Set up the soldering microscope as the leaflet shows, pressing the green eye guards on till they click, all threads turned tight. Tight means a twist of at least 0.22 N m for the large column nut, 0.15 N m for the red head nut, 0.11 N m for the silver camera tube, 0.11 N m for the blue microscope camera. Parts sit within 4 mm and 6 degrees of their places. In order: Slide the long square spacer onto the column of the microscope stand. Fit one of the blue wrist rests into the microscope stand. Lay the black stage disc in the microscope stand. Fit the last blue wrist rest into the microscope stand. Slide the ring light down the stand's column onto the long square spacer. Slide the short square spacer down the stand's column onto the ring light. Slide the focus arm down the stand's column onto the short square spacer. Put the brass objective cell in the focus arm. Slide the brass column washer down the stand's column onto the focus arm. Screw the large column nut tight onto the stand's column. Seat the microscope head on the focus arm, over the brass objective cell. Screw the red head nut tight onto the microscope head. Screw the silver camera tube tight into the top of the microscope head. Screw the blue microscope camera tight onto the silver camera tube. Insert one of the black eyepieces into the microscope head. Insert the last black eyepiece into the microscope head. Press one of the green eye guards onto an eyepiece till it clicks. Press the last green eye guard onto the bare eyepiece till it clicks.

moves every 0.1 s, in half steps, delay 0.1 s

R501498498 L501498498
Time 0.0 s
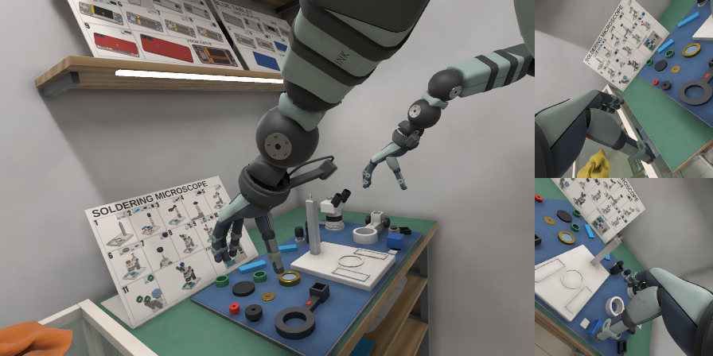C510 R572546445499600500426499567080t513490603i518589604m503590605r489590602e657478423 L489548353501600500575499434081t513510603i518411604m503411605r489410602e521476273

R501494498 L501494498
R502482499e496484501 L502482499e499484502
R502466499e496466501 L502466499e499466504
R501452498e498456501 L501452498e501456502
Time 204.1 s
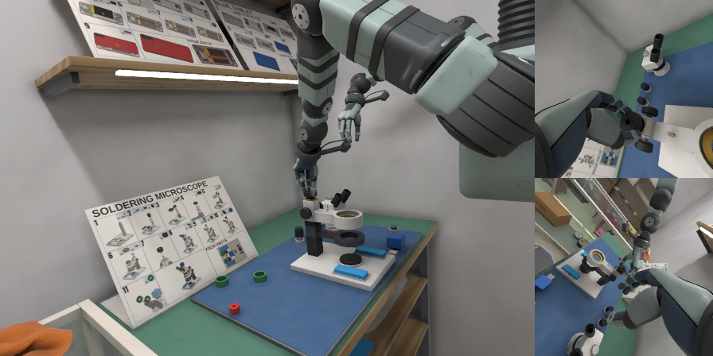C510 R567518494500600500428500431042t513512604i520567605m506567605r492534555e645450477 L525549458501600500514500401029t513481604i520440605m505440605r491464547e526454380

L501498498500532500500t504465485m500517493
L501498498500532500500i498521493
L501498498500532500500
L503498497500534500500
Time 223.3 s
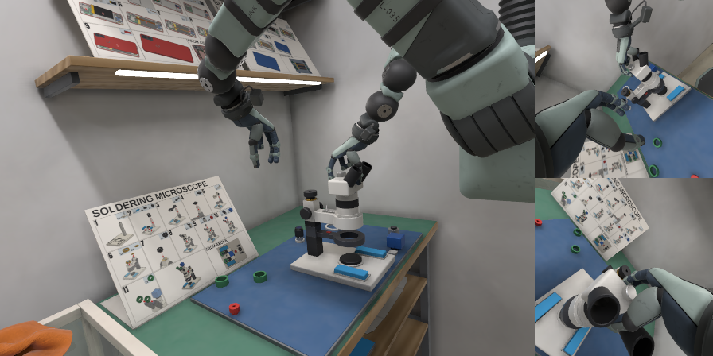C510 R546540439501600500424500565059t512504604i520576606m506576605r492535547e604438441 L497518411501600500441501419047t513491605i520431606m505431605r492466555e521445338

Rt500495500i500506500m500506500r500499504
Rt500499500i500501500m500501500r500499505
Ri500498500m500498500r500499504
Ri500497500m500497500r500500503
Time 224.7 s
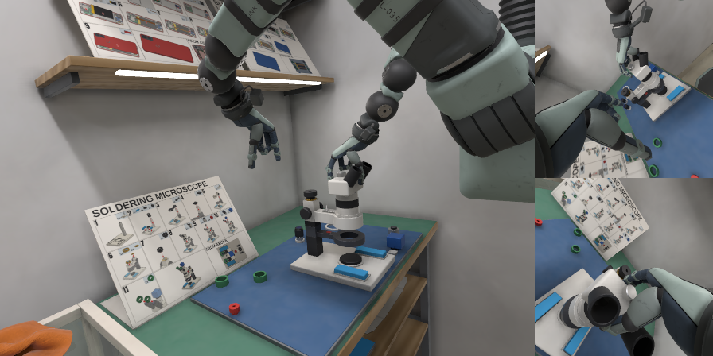C510 R546540439501600500424500565064t512501604i520578606m506578605r492534555e604438441 L497518411501600500441501419059t512509604i513411604m505463569r492466555e521445338

Lm500500495
R504496499 L502498499t500494501i500501500
R504482499 L493500498t500490501i500505501
R502466501 L482510492500498500500t500488501i500508501
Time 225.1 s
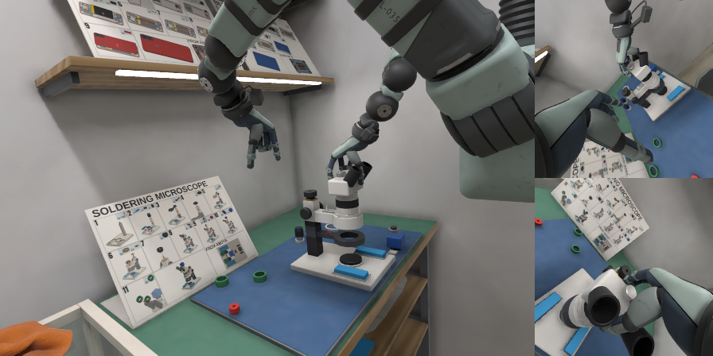C510 R546540439501600500424501565064t512501604i520578606m506578605r492534555e605438441 L497518411501600500441501419057t513507604i513412604m505463563r492466555e521446338

R496448507501494502500e539488523 L472542489500494500500t500489500i500509501
R489440515500484500500e548490535 L468578488500494500500t500489500i500510500
R483450531498474501500 L466596490498494501500t500489500i500510500
R479464547498468501500 L466598490498492501500t500493500i500511500
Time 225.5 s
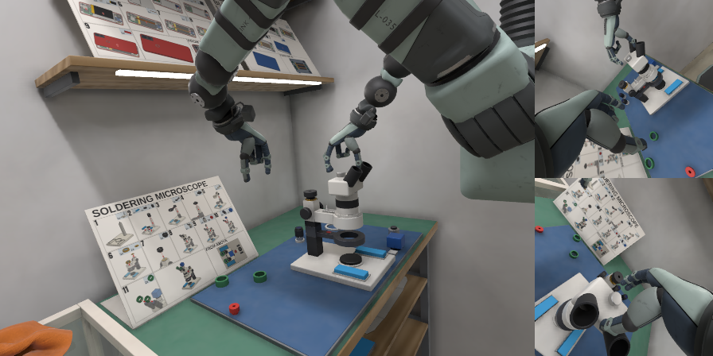C510 R544528441500600501419500558064t512501604i520578606m506578605r492534555e615436448 L490530408501600500444501417036t513493604i513425605m505463563r492466555e515452341

R482476558500466500500 L466596490501492502500t500495500i500511500
R489484563500464500500 L468596488501494502500i500505500
R497488561500464500500 L467596486501494502500t500498500i500504500
R505492561500464500500 L467598486500492500500t500497500
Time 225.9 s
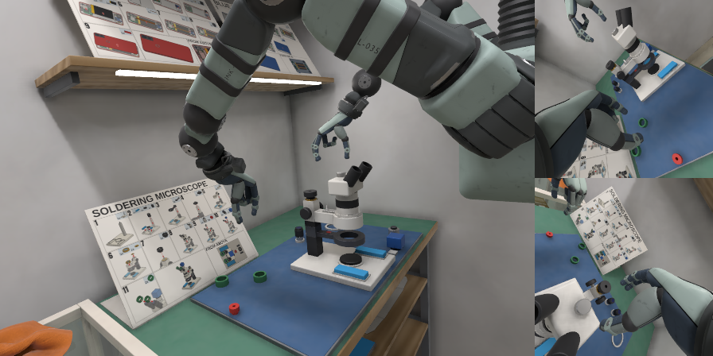C510 R540524456500600500406500533064t512501604i520578606m506578605r492534555e624440462 L481554405501600499449500414024t513486604i513435605m505463563r492466555e507463346

R511494559501462502500 L468598488500492500500t501493499i501509499m500500499r500500499
R517498558501462502500 L470596489501494502500t500499500i500501500r499500500
R523498556500464500500 L472598489501494502500t500495499i500505499r499500500
R526498553500464500500 L475596490500492500500t499502500i499497500r500500501
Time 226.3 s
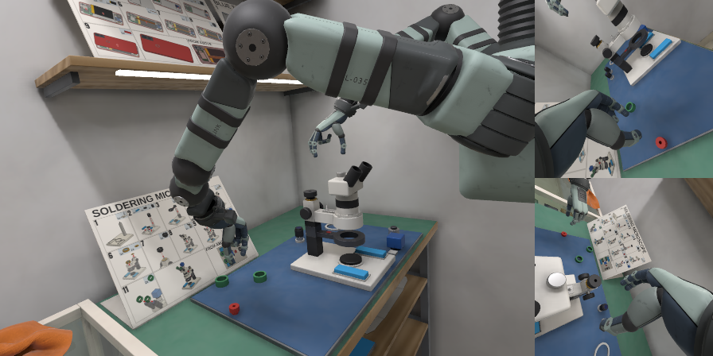C510 R542523468499600501400499509064t512501604i520578606m506578605r492534555e634447473 L475573403501600499453499412018t513483604i513440605m505463562r491466555e500480349

R529498546500464500500 L483582492m500500501
R532498543500464500500 L493564496501496502500t500503501
R535496540500464500500 L498534499
R537496540500462500500
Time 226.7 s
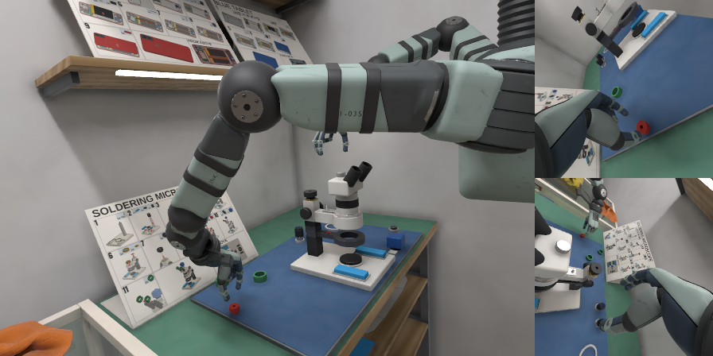C510 R549523479500600500402500479064t512501604i520578606m506578605r492534555e642452479 L471591401500600499457499410021t512484605i513438605m505463563r491466556e497492351

R538496536500464500500
R540494533500464500500
R541492529500464500500
R542490526500464500500
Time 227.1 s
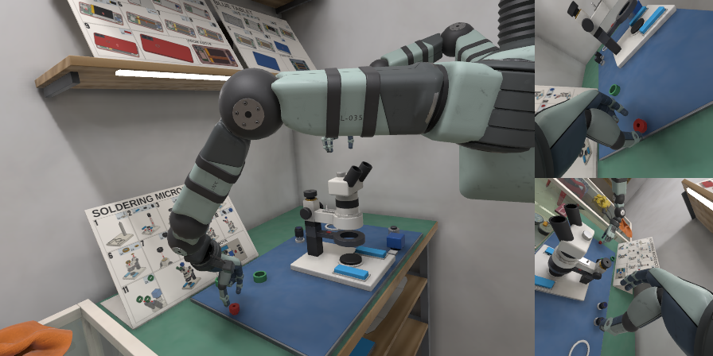C510 R557522486499600500410500456064t512501604i520578606m506578605r492534555e646454481 L471590402500600499457499410021t513484605i513438605m505463563r491466556e497492351

R541488524499464498500
R539484523499466498500
R533482523500474500500
R526482520500482500500
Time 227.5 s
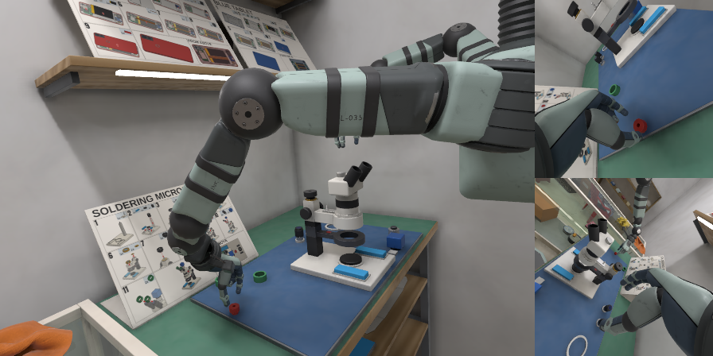C510 R566519493500600500425500434064t512501604i520578606m506578605r492534555e647454480 L471590402500600499457499410021t513484605i513438605m505463563r491466556e497492351

R518490512
R507496502
hold
hold
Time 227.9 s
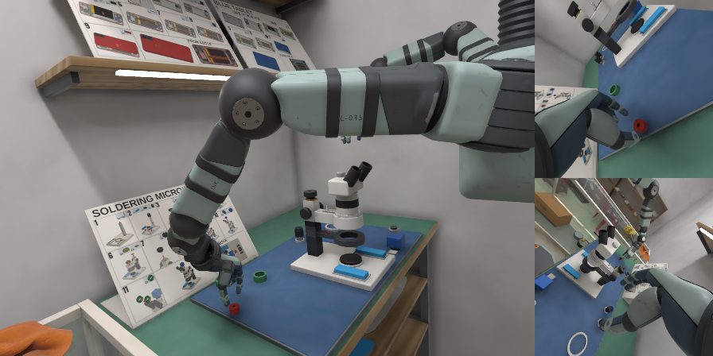C510 R567517494500600500428500431064t512501604i520578606m506578605r492534555e647453480 L471590402500600499457499410021t513484605i513438605m505463563r491466556e497492351

hold
hold
R501500498
hold
R501500498
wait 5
L501514498502500499500
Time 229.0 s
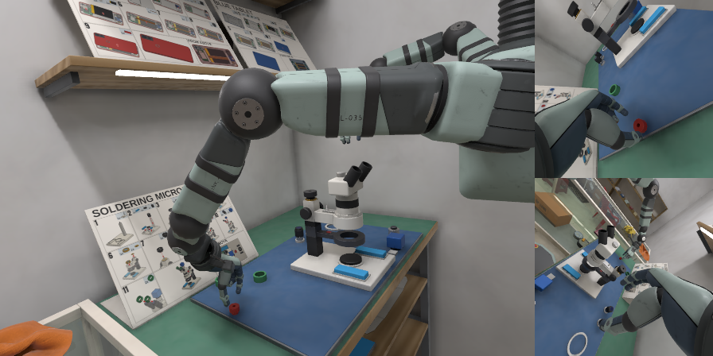C510 R567518494500600500428500431064t512501604i520578606m506578605r492534555e647453480 L471590402500600499457499410021t513484605i513438605m505463563r491466556e497492351

L501530498
L501532496
L501524498
L504512499
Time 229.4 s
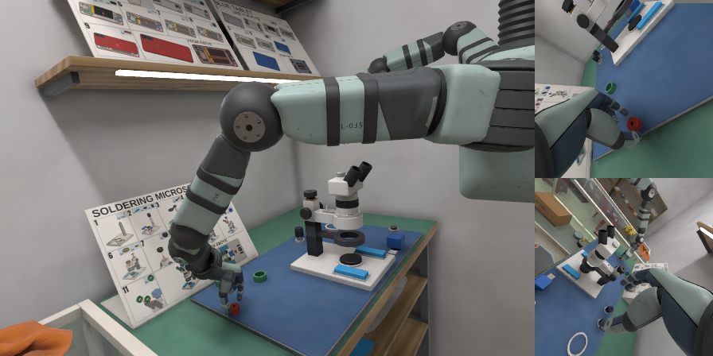C510 R567518494500600500428500431064t512501604i520578606m506578605r492534555e647453480 L471596401501600499457500410021t513484605i513438605m505463563r491466556e497497352

hold
hold
hold
Lt500496500
Lt500493500i500504501
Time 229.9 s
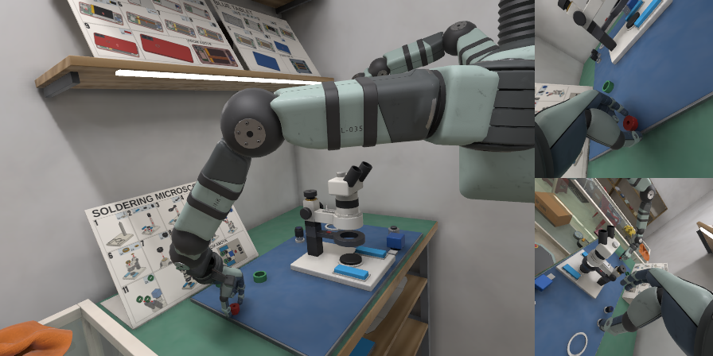C510 R567518494500600500428500431064t512501604i520578606m506578605r492534555e647453480 L471597401500600499457500410021t513484605i513438605m505463563r491466556e497498352

hold
Lt500494500i500505500
Lt500495500i500506500
Lt500495500i500507500
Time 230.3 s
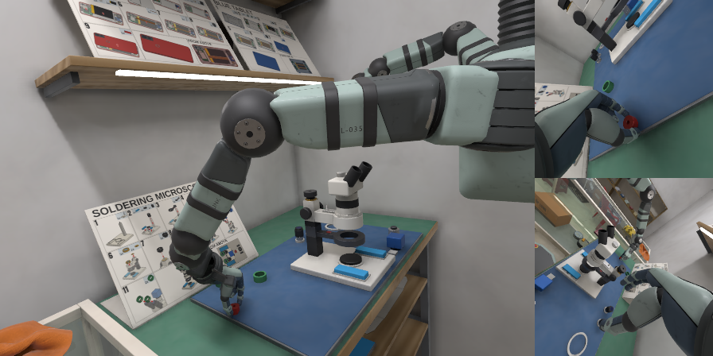C510 R567518494500600500428500431064t512501604i520578606m506578605r492534555e647453480 L471597401500600499457500410012t513477605i513442606m505463563r491466556e497498352

Lt500499499i500502499
Lt501494498i501505498m500500499r500500499
Lt501490497i502509497m500500497r500500497
Lt501488496i502511497
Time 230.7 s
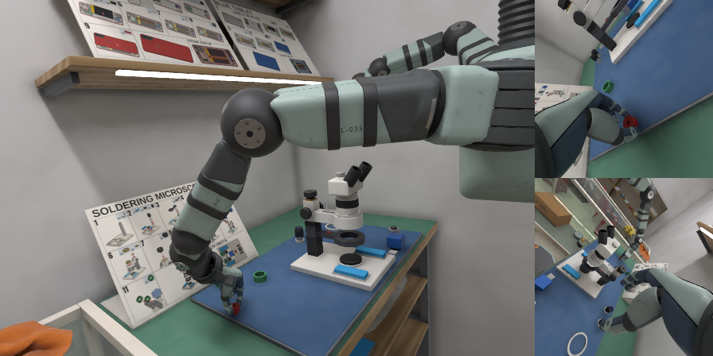C510 R567518494500600500428500431064t512501604i520578606m506578605r492534555e647453480 L471597401500600499457500410009t513476604i513444605m505463562r491466555e497498352

L502496499i501511497m500500497
L502486499t501489497m500500497r500500498
L502474499r500500498
L509456504500502500500m500500497r500500498
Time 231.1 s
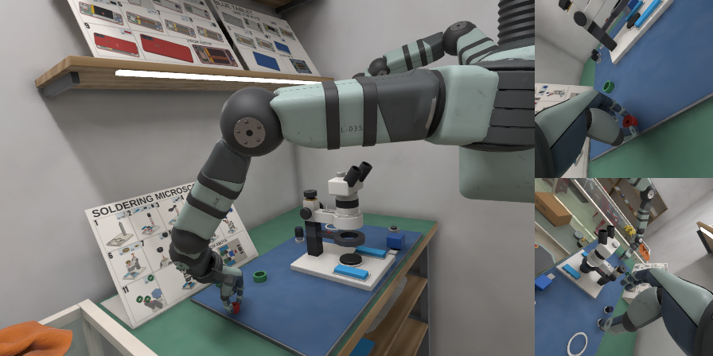C510 R567518494500600500428500431064t512501604i520578606m506578605r492534555e647453480 L471595402500600500457500410008t513475604i513445605m505463558r491466552e497495352

L521442511500506500500
L540436527500508500500m500500498r500500498e510442506
L558438539500512500500m500500498e514442513
L568442548500514500500
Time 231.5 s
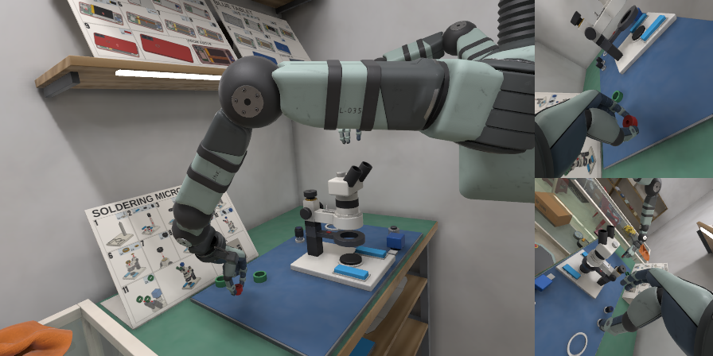C510 R567518494500600500428500431064t512501604i520578606m506578605r492534555e647453480 L477583406500600500453500412008t513475604i513445605m505463555r491466550e499483353

L571446550498512501500m500500498r500499498
L571450552500512500500
L573452551500514500500
L573452551500514500500
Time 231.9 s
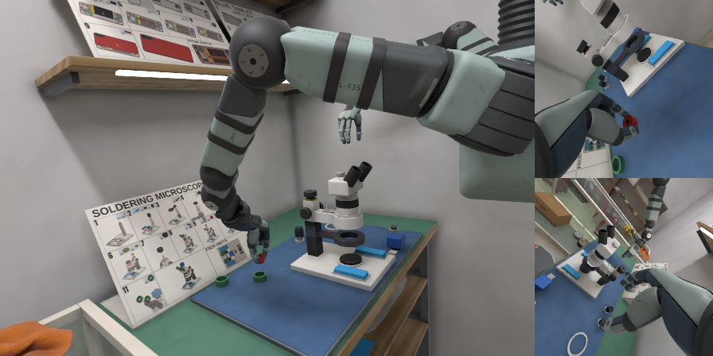C510 R567518494500600500428500431064t512501604i520578606m506578605r492534555e646453480 L494571419500600499443500418008t513475604i513445605m505463553r491465548e504472359

L573452551500514500500m500499499r500499499
L573452551500512500500
L573454551502512499500
L573454549502514499500
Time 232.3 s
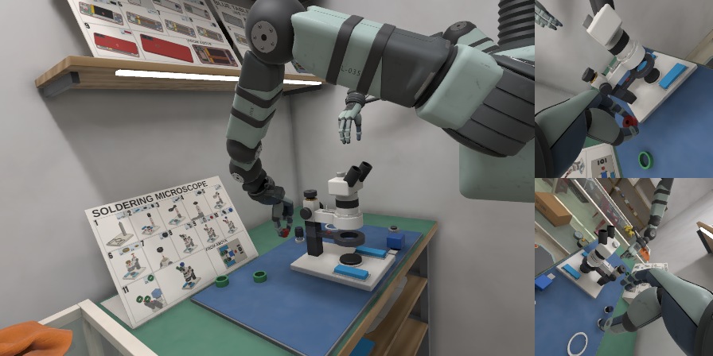C510 R567518494500600500428500431064t512501604i520578606m506578605r492534555e646453480 L510561431500600500435500424009t513475604i513445605m505462552r491464547e511463366

L573454549500514500500
L573454551500512500500e526482530
L574458553500512500500
L571468550500512500500
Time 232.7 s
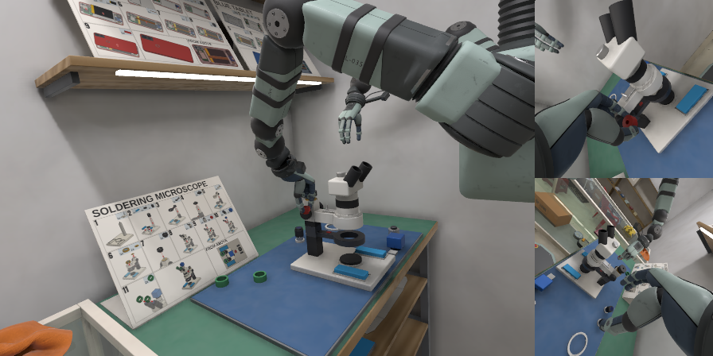C510 R567518494500600500428500431064t512501604i520578606m506578605r492534555e646453480 L525551442500600500428499430009t513475604i513445605m505462552r491464547e518458373

L565480545502512499500
L545502530502508499500
L522518513
L507516502
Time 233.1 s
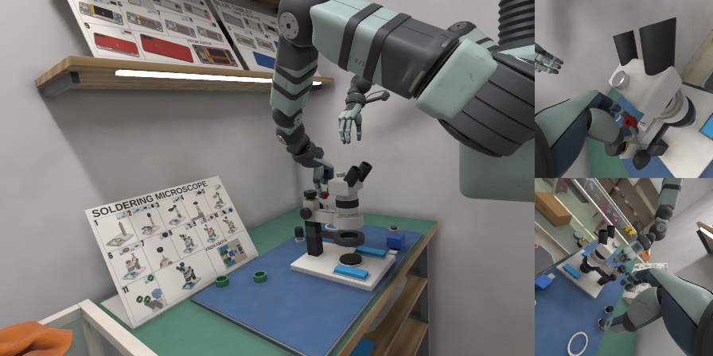C510 R568518494500600500428500431064t512501604i520578606m506578605r492534555e646453480 L535550450499600500424500435009t513475604i513445605m505462552r491464547e521459379

hold
L501500496
hold
hold
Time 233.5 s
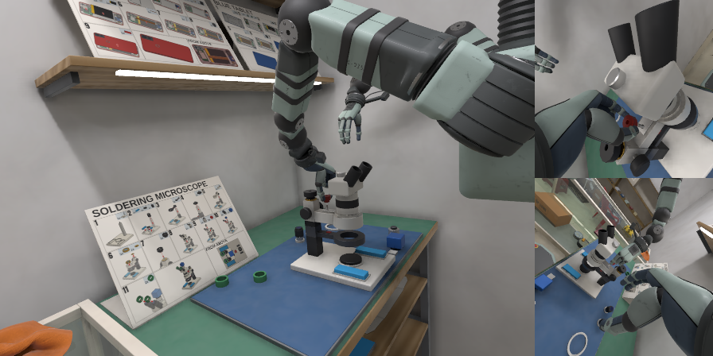C510 R567518494500600500428500431064t512501604i520578606m506578605r492534555e647453480 L535552450500600500424500435009t513475604i513445605m505462552r491464547e521460380

hold
hold
hold
hold
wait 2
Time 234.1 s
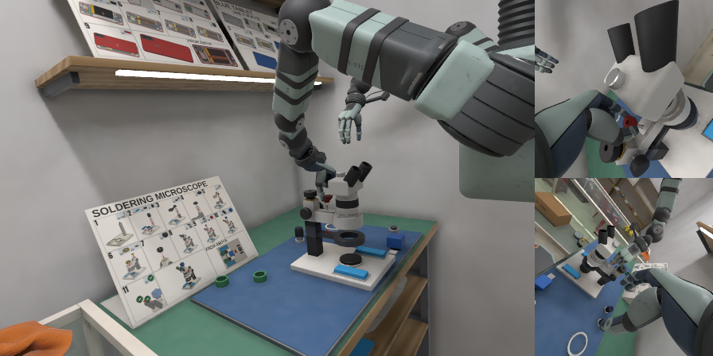C510 R567518494500600500428500431064t512501604i520578606m506578605r492534555e646453480 L535552450500600500424500435009t513475604i513445605m505462552r491464547e521460380

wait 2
L499500496
L499504496502502501500
L500506494503502503500
L500508494503500503500
L501508496
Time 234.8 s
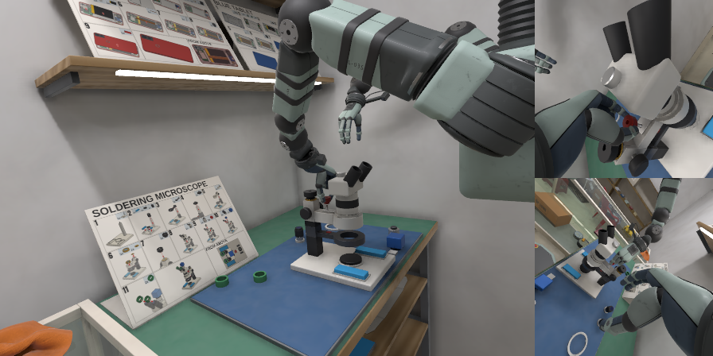C510 R567518494500600500428500431064t512501604i520578606m506578605r492534555e646453480 L535553449498600502424500435009t513475604i513445605m505462552r491464547e521460380

L501508496501500502500
L499508498
L499508498
L499508498
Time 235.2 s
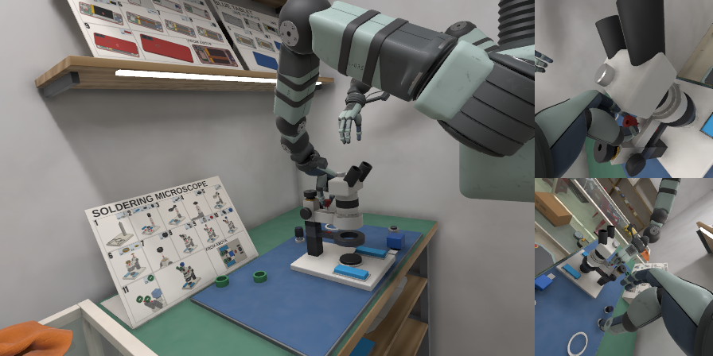C510 R567518494500600500428500431064t512501604i520578606m506578605r492534555e646453480 L535556449497600502424499435009t513475604i513445605m505462552r491464547e521461381

L501508496
L501504496
hold
hold
L499498498498500499500
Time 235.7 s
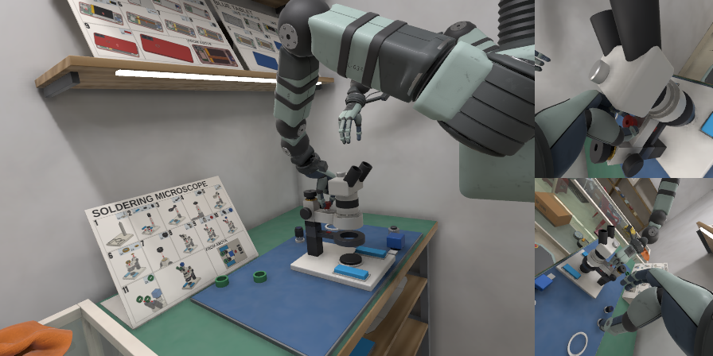C510 R567518494500600500428500431064t512501604i520578606m506578605r492534555e646453480 L535557449497600502424499435009t513475604i512445605m505462552r491464547e521461381

L500496500495500495500
hold
hold
hold
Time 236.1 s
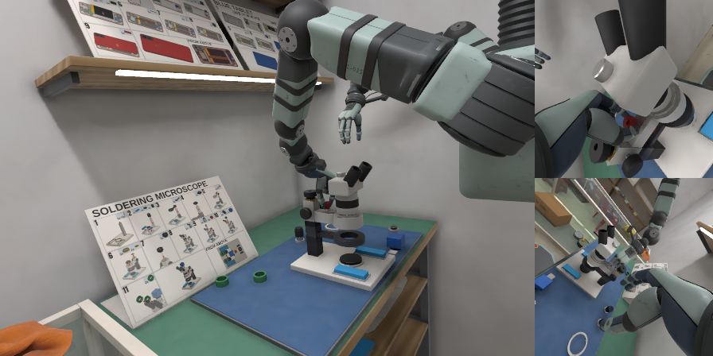C510 R567518494500600500428500431064t512501604i520578606m506578605r492534555e646453480 L535556450499600499424499435009t513475604i513445605m505462552r491464547e521462382

Lt501490498i502509498
Lt500500499i500499500m500500501r500500501
Lt500505500i500495500m500500502r500501502
Li499496500m500500503
Lt501503500i499497500r500501502
Lm500500502r500500502
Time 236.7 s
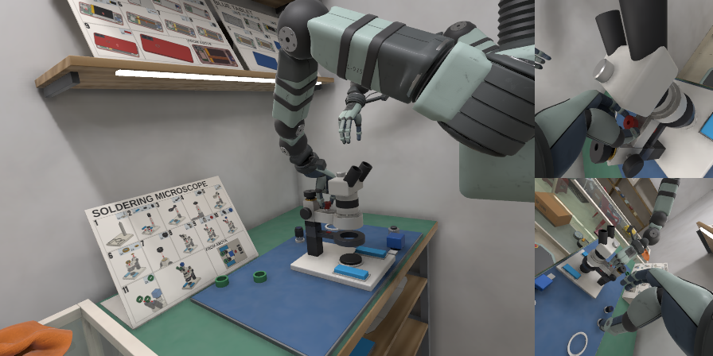C510 R567518494500600500428500431064t512501604i520578606m506578605r492534555e647453480 L535556450499600500424499435016t513480604i512440605m505462555r491465549e521462382

hold
Lt501497500i500503500
Lt500491499i501509499m500500501r500500501
Lt500486498i502514498
Lt497487497i502513497m500500501
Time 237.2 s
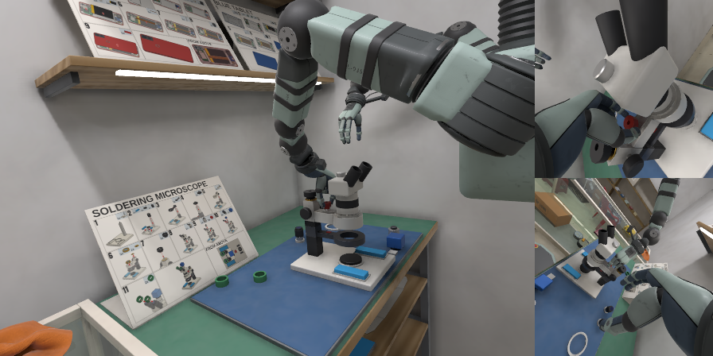C510 R567518494500600500428500431064t512501604i520578606m506578605r492534555e647453480 L535556450499600499424499435009t514475604i512445605m505462556r491465551e521462382

Lr500500501
Lt497488497i502512497m500500501
Li503512496
Lt497487496i504512496
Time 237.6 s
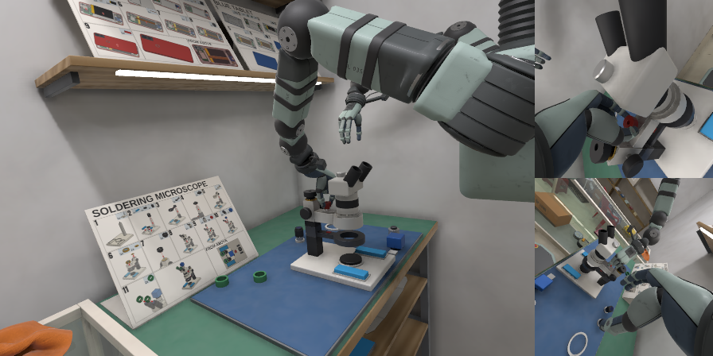C510 R567518494500600500428500431064t512501604i520578606m506578605r492534555e646453480 L535556450499600499424499435009t511475605i513445605m505462557r491465552e521462382

Lt497486497i504513496
Lt498485497i504513496
Lt499484497
Li501513496
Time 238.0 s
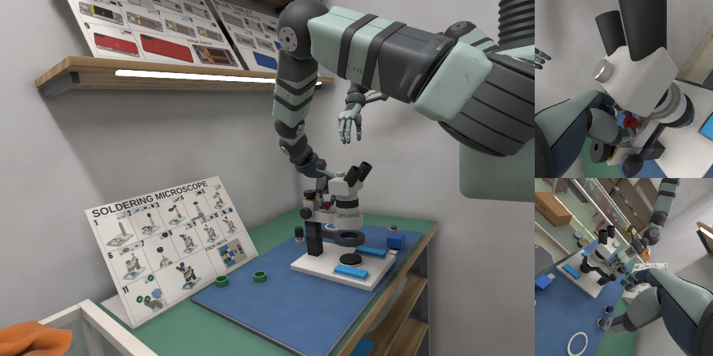C510 R567518494500600500428500431064t512501604i520578606m506578605r492534555e646453480 L535556450499600499424499435006t506474605i520447605m505462558r491465552e521462382

Lt496496500i503502500
Lt496499500i504500500
Lt495501500i504498500
Lt498502500i502497500
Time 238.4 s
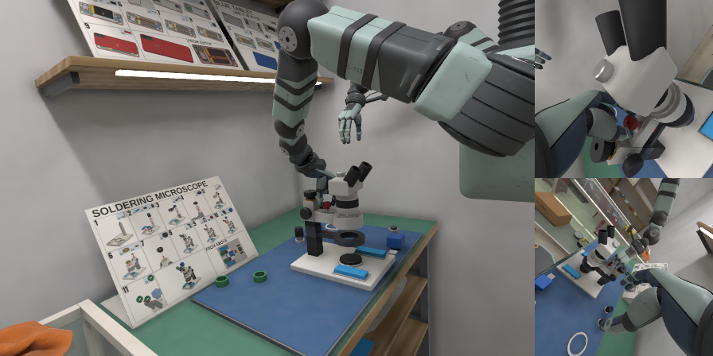C510 R567518494500600500428500431064t512501604i520578606m506578605r492534555e646453480 L535556450499600500424499435004t500472605i525449605m505462558r491465552e521462382

Lt504505500i497494500
Lt511507500i490493500
Lt514506499i486494500
Lt511502499i490499500
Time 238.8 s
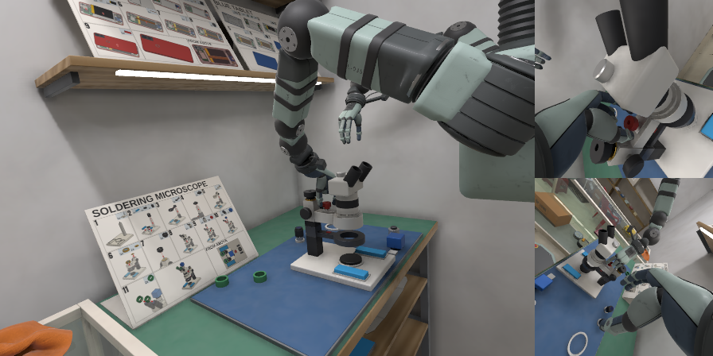C510 R567518494500600500428500431064t512501604i520578606m506578605r492534555e647453480 L535556450499600500424499435013t506477605i520442605m505462558r491465552e521462382

Lt506495498i496505499
Lt502489498i500512498
Lt501486497i502514497
Lt498488498
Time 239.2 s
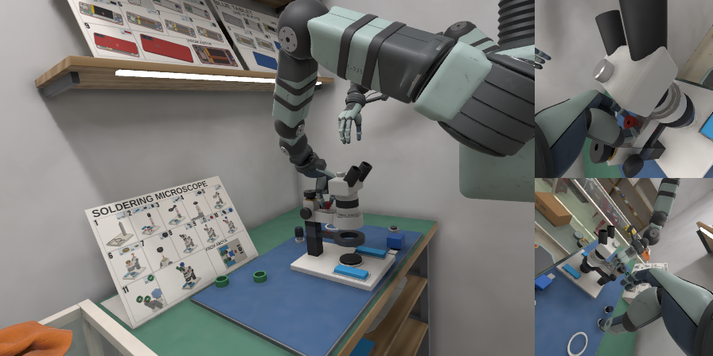C510 R567518494500600500428500431064t512501604i520578606m506578605r492534555e647453480 L535556450499600499424499435009t514476604i513445605m505462558r491465552e521462382

Lt497488497
Li503512497
Lt497487497
Lt497486497i504512496
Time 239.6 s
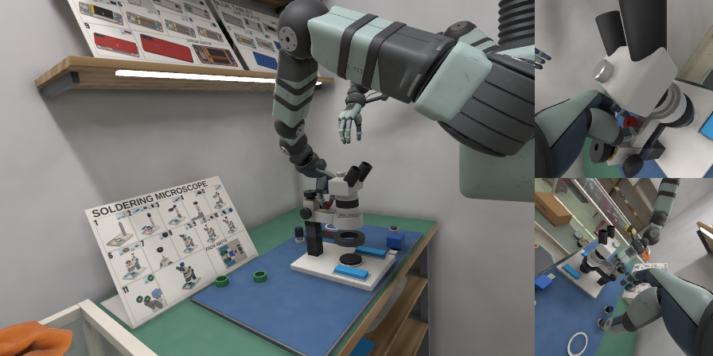C510 R567518494500600500428500431064t512501604i520578606m506578605r492534555e646453480 L535556450499600499424499435009t511475604i514445605m505462558r491465552e521462382

Lt498485497i504513496
Lt499484497
Lt500484497i501513496
hold
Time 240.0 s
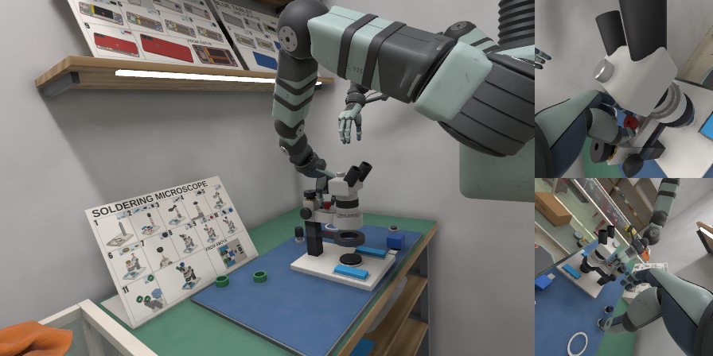C510 R567518494500600500428500431064t512501604i520578606m506578605r492534555e646453480 L535556450499600499424499435004t504472605i522448605m505462558r491465552e521462382

Lt497498499i503501500
Lt495501500i504498500
Lt496502500i503497500
Lt501504500i499495500
